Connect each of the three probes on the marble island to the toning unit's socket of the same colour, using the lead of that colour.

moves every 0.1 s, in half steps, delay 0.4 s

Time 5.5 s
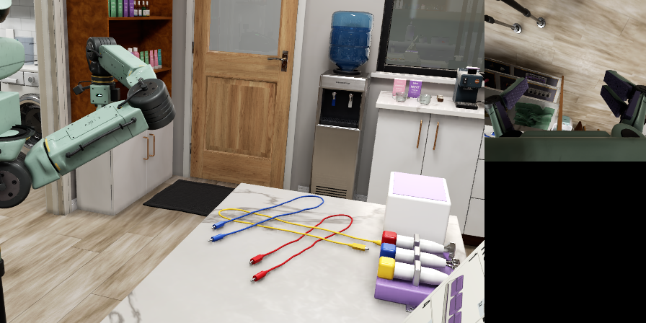C517 R399598624500600500500500600120e447560551

hold
B503502500
B512506499
B524512497
B537518496
B546523495
B553526494
B557528494
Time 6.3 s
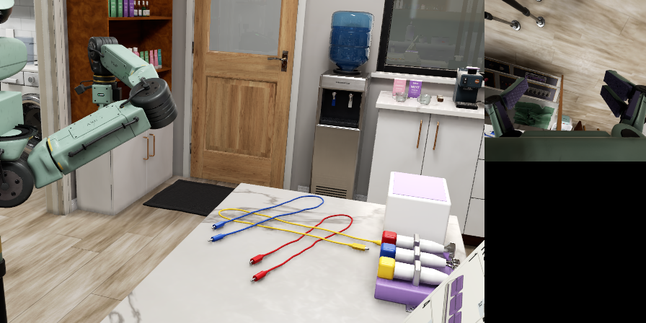C517 R401598625501600500500500600120e449560551

B559529494
B558529494
B553526494
B546523495
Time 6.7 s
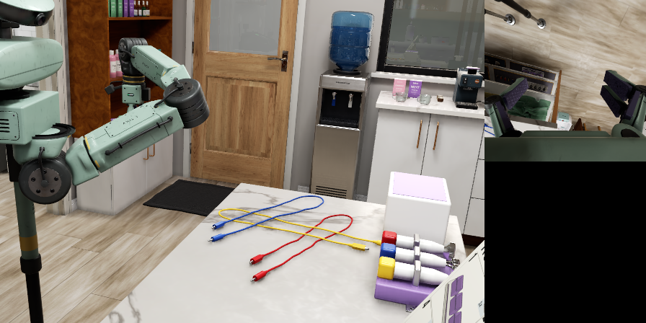C517 R423598633501600500502500600120e467560558

B537518496
B526513497
B515507498
hold
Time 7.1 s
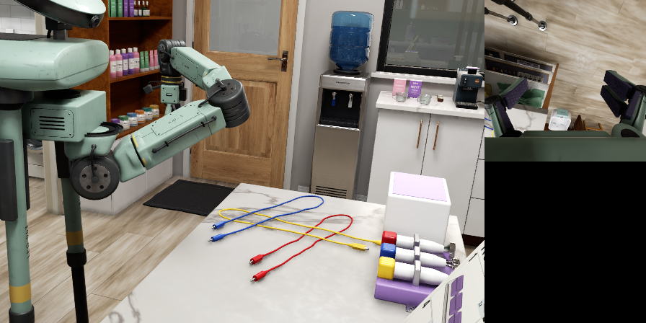C517 R449598643500600500504500600120e492560567

hold
hold
hold
hold
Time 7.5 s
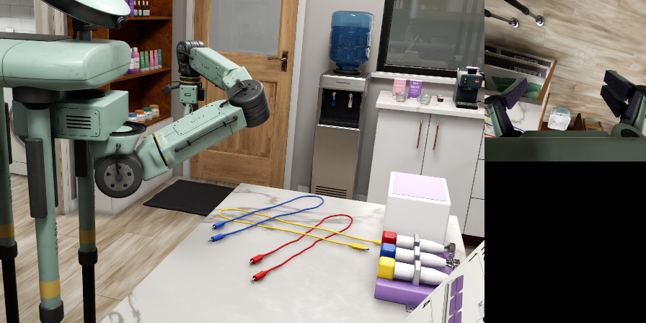C517 R460598647500600500504500600120e504560572

hold
R519502478500502500460
R541504453500504500460
R561506429500506500460
R573506413500506500460
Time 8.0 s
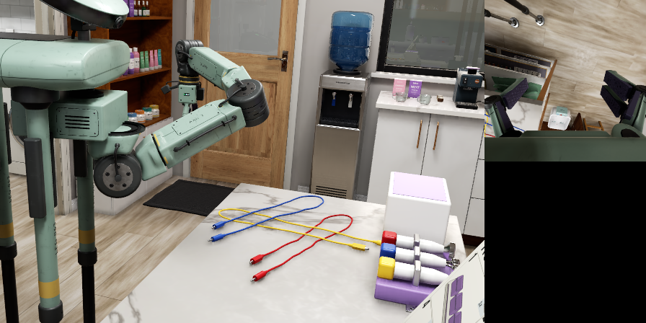C517 R459598646500600500504500600120e504560571

R581506404500506500460
R584506401498506501460
R588508398498506501460e503514370
R586508399498506501460e490506368
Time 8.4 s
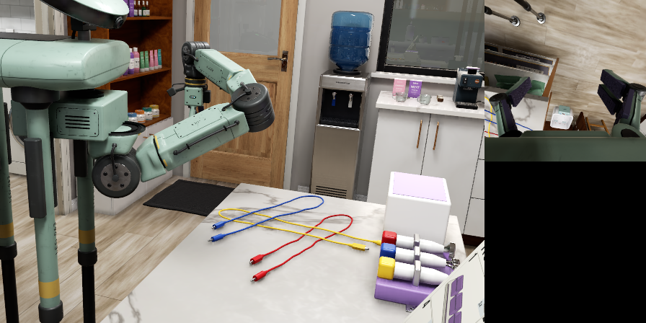C517 R466599638501600501507499600109e508562561

R587506396498508501460e473494366
R586506401498508501467e468500378
R584508401499508498500e463506390
R584508401499508498500e454502397
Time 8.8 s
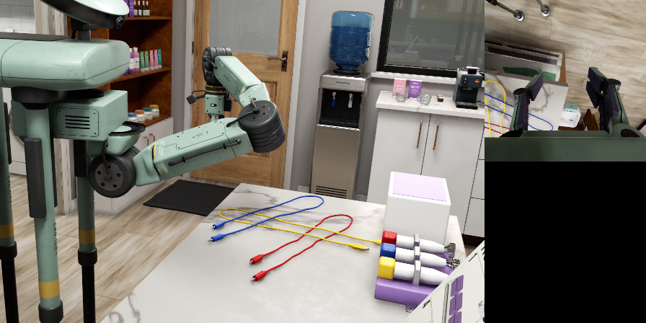C517 R484600617500600501511499599073e512567536

R587508396498510499500e452506405
R588506398498510501500e448494419
R588506400500510500500e451498429
R588506398499508498500e456504440
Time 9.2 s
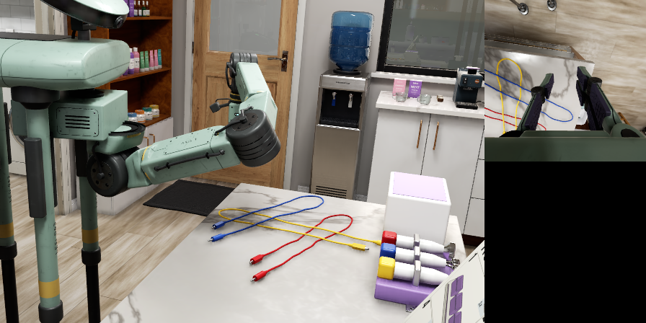C517 R502602596500600501517499599036e506568510

R588508398499508498500e455494450
R586510401498508499500e462494461
R588510398498508499500e475508470
R586514399499508498500e485522475
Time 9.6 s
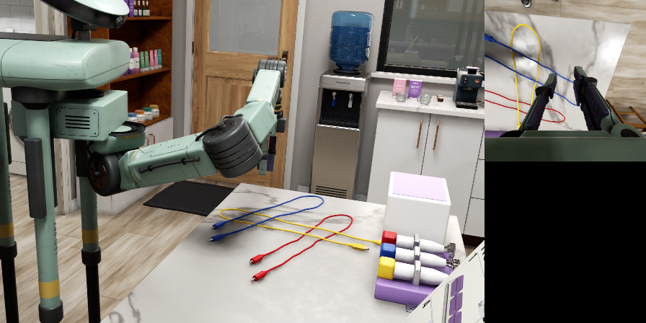C517 R520603575500600501523499597031e495568492

R586520401499508498500e491520482
R585522403499508498500e489496491
R582528408498506499500e493492496
R575530414498506499500e502506499
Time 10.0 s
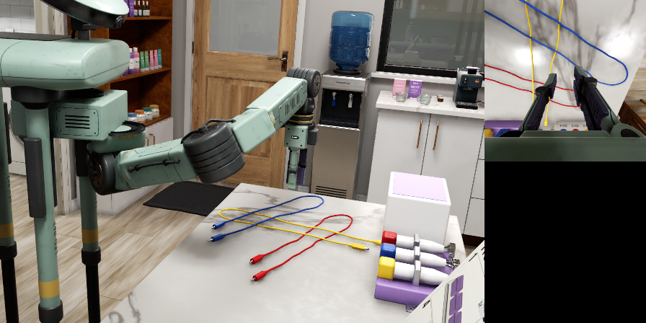C517 R538605554500600500529500596030e488569483

R565532428499506498500
R556532440
R542526457499504498500
R531520470
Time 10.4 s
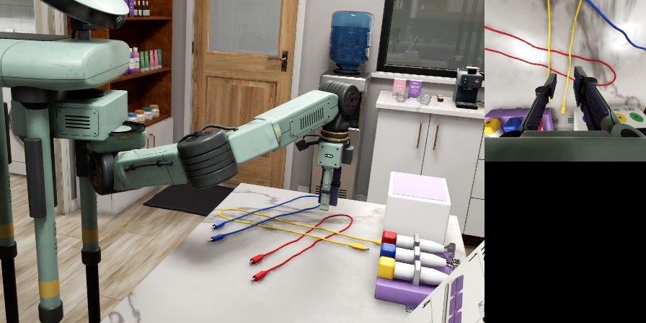C517 R555609533500600500534500594031e486570480

R517510485
hold
hold
hold
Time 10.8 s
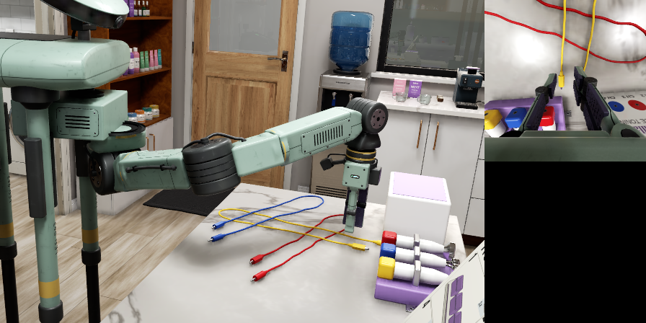C517 R567616519500600501537500593031e488574480

R499520502500500500492
R496540501
R496544501
R498532501
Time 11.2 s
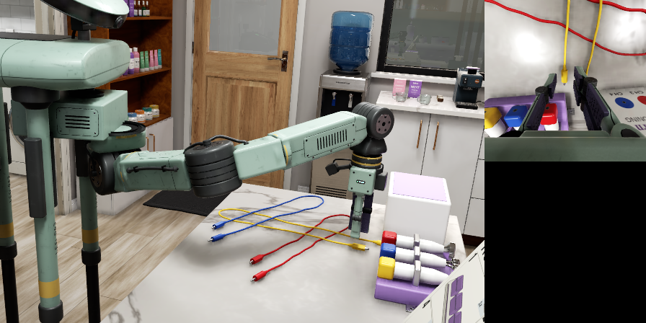C517 R569617517500600500538500593031e488575480

R498518501
hold
R500500500
R501498502500500500478
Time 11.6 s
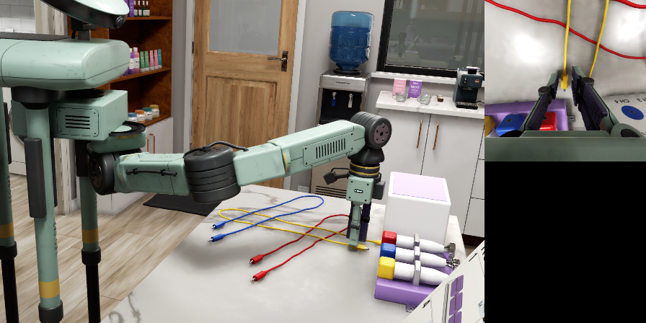C517 R568623517500600500538500593022e488578479

hold
R500500500
hold
hold
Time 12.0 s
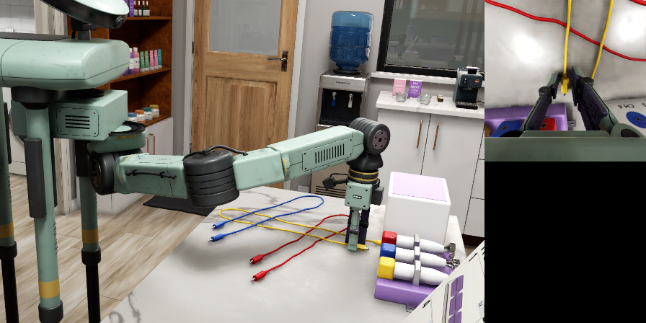C517 R568625517500600500538500593023e488579478

hold
hold
hold
hold
hold
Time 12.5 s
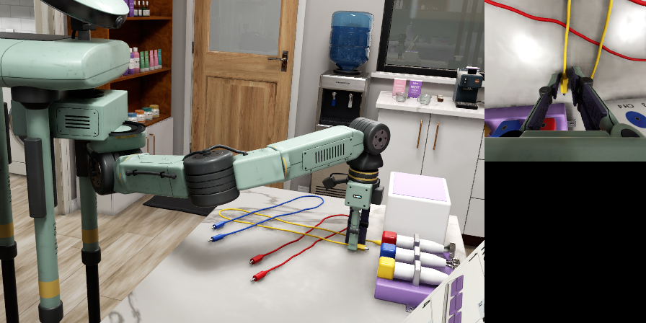C517 R568625517500600500538500593019e488579478

hold
hold
R500478500
R498454494
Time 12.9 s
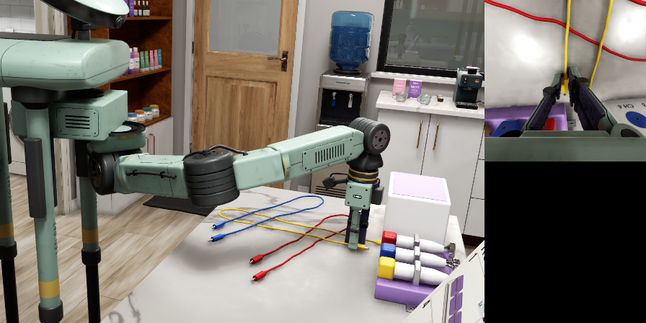C517 R568625517500600500538500593012e488579478

R490434478500496500500
R479430456500494500500
R465444427500494500500
R455466407500494500500
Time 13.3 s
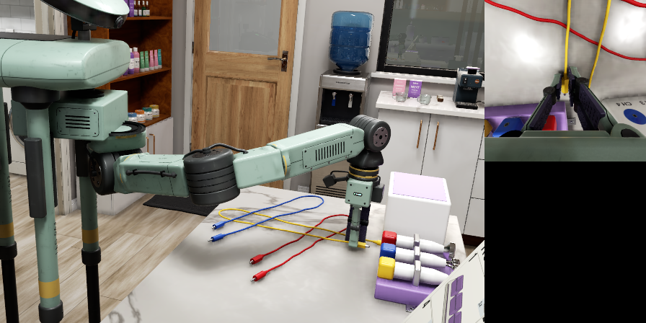C517 R568622517500600500538500593012e488579479

R450486398500494500500
R449496394499492502500
R457502400499492502500
R470508411500494500500
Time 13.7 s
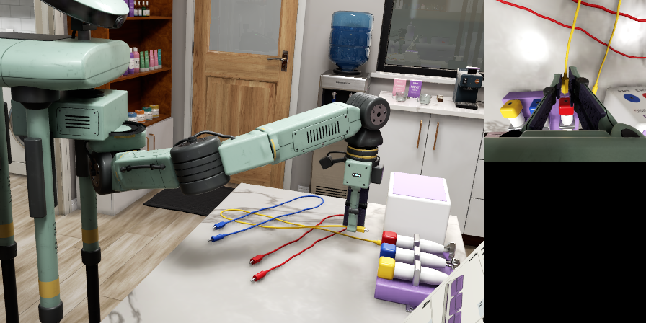C517 R563610506501600500534500594012e482573476

R498516434500496500500
R522524454498496501500
R535524476498496501500
R530520487
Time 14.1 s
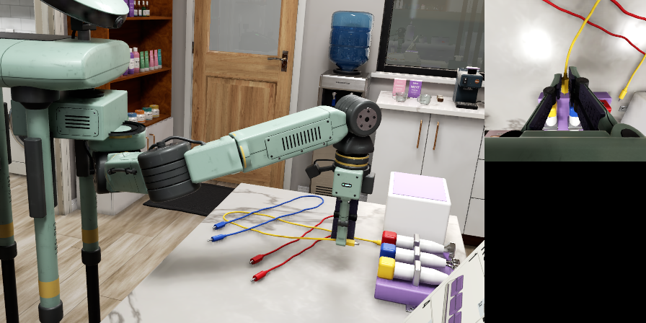C517 R553609485500600500529500596012e469573467

R517510495
hold
hold
hold
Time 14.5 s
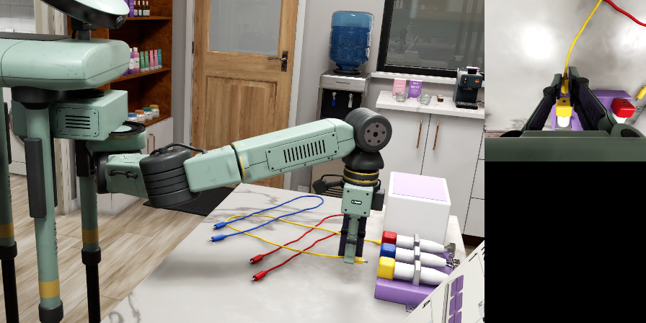C517 R557613476500600500527500596012e470576467

hold
hold
hold
hold
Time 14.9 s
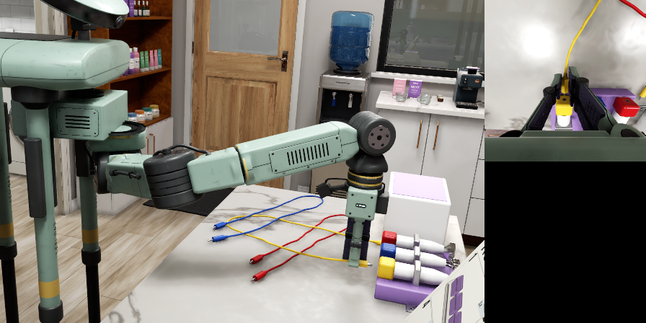C517 R558614476500600500527500596011e471577467

hold
R508500498
R515502496
R519502495
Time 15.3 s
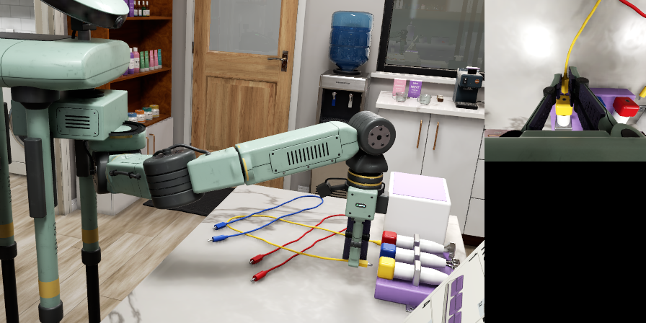C517 R558614476500600500527500596011e471577467

R517502493
R517500493
R517500495
R521500494
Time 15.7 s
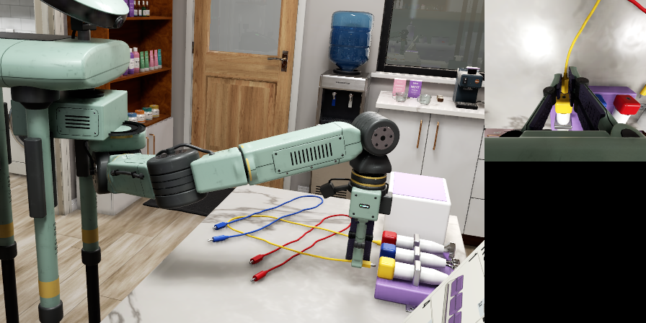C517 R560614475500600500527500596011e473577468

R523500493
hold
hold
R508502498
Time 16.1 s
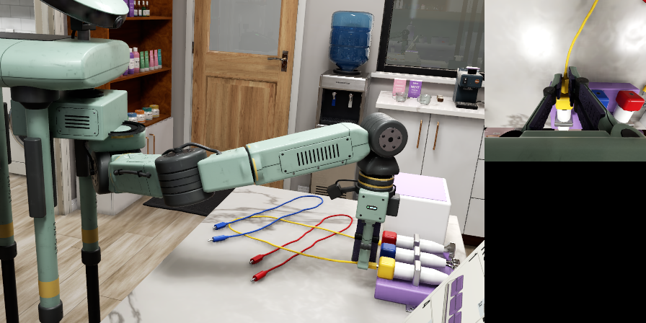C517 R563614474499600500527500596011e476577470

R499502502
hold
R498500501
hold
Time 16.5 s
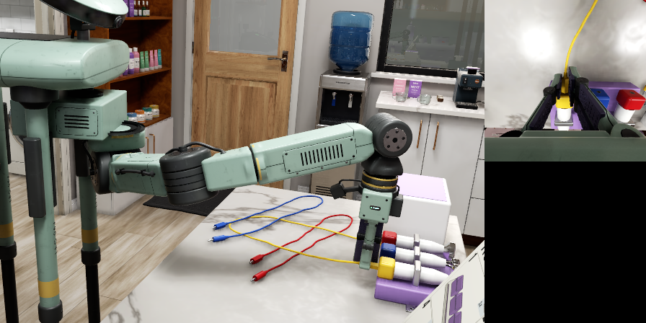C517 R563614474497600501527500596011e478577472

hold
hold
R499500502500500500515
hold
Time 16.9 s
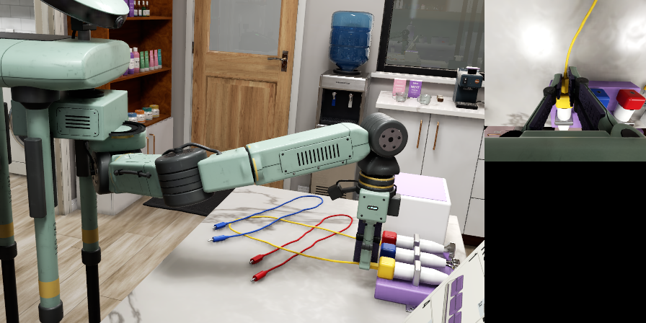C517 R563614474500600500527500596011e476577470

hold
hold
hold
hold
hold
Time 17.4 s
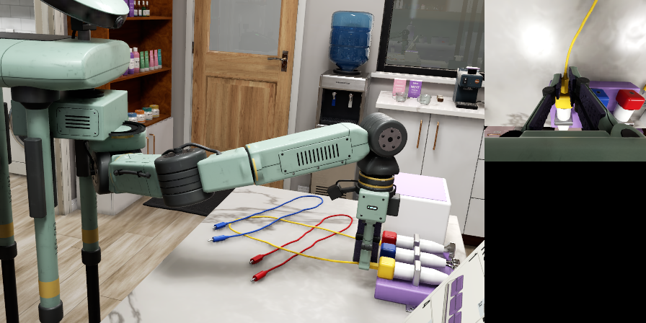C517 R563614474500600500527500596016e476577470

hold
R494476502500502500504
R486454510502502499500
R483450542504504499500
R488468576504506499500
R509484599504508499500
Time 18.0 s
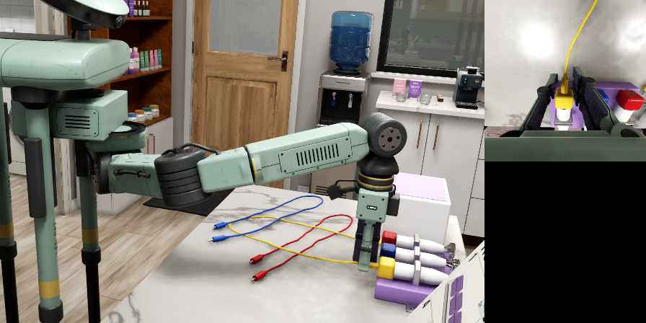C517 R563614474500600500527500596026e476577470

R534498607506508498500
R555514605508508500500
R563528598508508498500
R562536586508508498500
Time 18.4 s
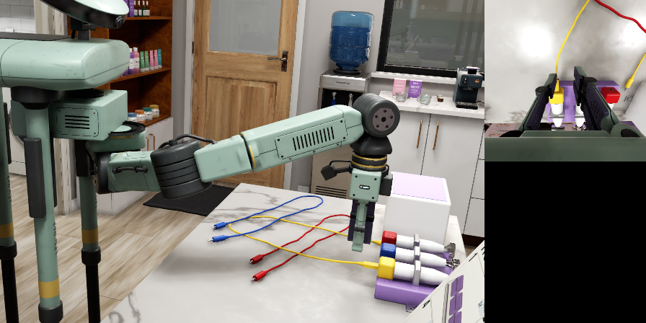C517 R560606483501600502530498595030e475573470

R555538576507508496500
R548536565505508496500
R541532555505508496500
R530524541
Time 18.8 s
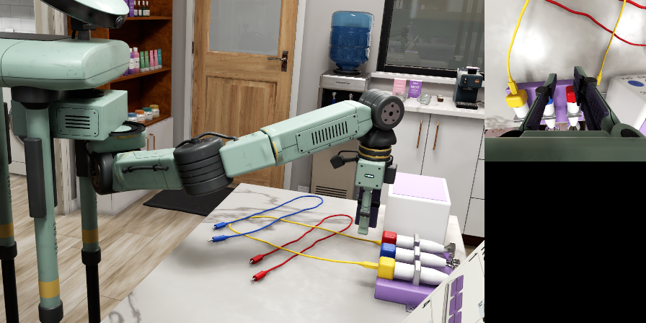C517 R570608504502600506535494593030e485574478

R523518531
R511510518
R504504505
hold
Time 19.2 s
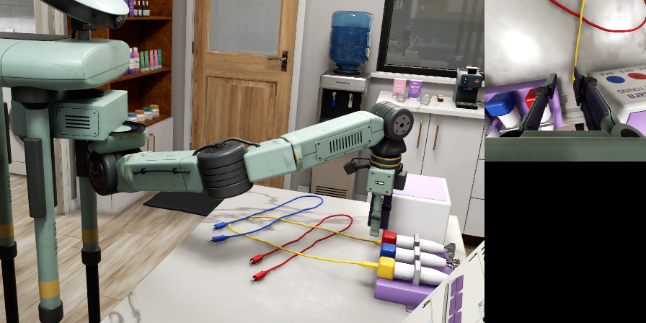C517 R580616519504599510540489591030e494578486

hold
R500516500499500496492
R500532500498502494500
R500536500
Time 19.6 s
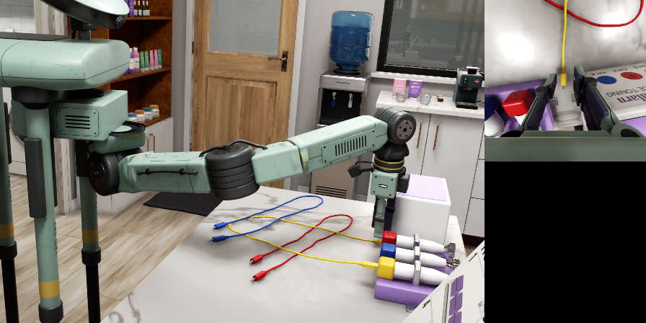C517 R583618523505599510541489591030e497579489

R500526500499500498500
R500514500
hold
hold
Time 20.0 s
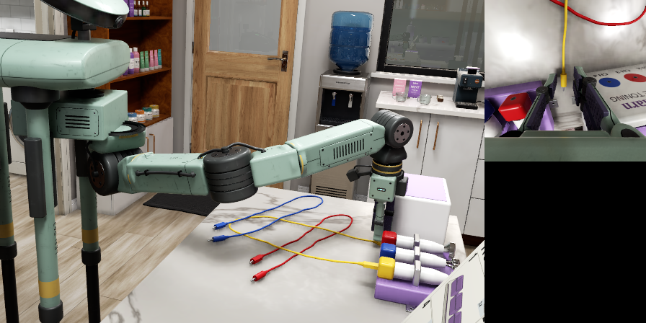C517 R583621523507599510541488590027e496581487

R500500500500500500478
hold
hold
hold
hold
